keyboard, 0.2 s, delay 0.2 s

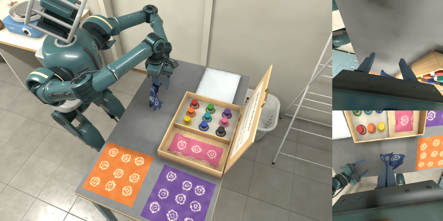R -74 800 776, -1 100 -1, -27 -1 -96, 2. L -81 1015 953, -16 88 -45, 95 1 -32, 68. Base. Camera 1091, -4 79 61, 100 5 0

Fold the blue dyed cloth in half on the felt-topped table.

R> r1 x2
